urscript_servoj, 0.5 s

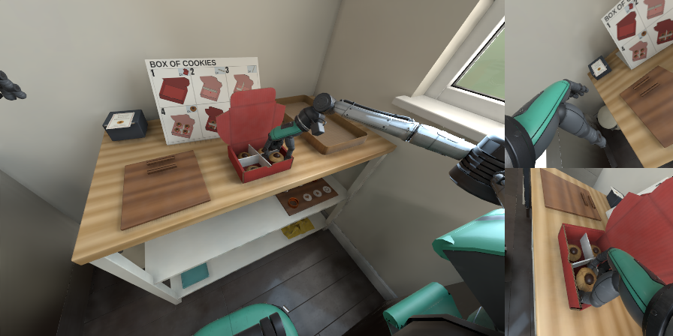R joints 81 69 -78 93 109 -58 -39, 528 -278 45, -5 3 -100, 56 83 0, 31, tips 15 15 124, 15 77 125, 7 44 64, -10 42 57, -22 41 52. L joints 101 62 -62 103 74 -90 37, 543 278 284, 1 -1 -100, -100 0 -1, 96, tips 15 12 123, 21 -106 124, 4 -106 125, -13 -107 122, -28 -104 102. Torso joints 227. Base. Camera 144 -30 430, 65 -27 -71, -34 -94 5
servoj([1.4191, 1.1991, -1.3566, 1.6174, 1.9029, -1.0204, -0.6860]) # right
rq_move(172) # right
set_thumb([0.015, 0.015, 0.124]) # right
set_index([0.015, 0.077, 0.125]) # right
set_middle([0.007, 0.044, 0.064]) # right
set_ring([-0.010, 0.042, 0.057]) # right
set_little([-0.022, 0.041, 0.052]) # right
servoj([1.7614, 1.0878, -1.0854, 1.7970, 1.2973, -1.5639, 0.6451]) # left
rq_move(0) # left
set_thumb([0.015, 0.012, 0.123]) # left
set_index([0.021, -0.106, 0.124]) # left
set_middle([0.004, -0.106, 0.125]) # left
set_ring([-0.013, -0.107, 0.122]) # left
set_little([-0.028, -0.104, 0.102]) # left
set_torso([0.227])
set_base([0.000, 0.000, 0.0000])

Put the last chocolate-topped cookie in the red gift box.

servoj([1.3991, 1.1932, -1.3888, 1.6057, 1.9064, -0.9726, -0.7150]) # right
rq_move(212) # right
set_thumb([0.015, 0.022, 0.123]) # right
set_index([0.016, 0.070, 0.124]) # right
set_middle([0.007, 0.045, 0.064]) # right
set_little([-0.021, 0.041, 0.052]) # right
servoj([1.7636, 1.0871, -1.0842, 1.7963, 1.2983, -1.5661, 0.6446]) # left
set_base([0.000, 0.000, -0.0001])
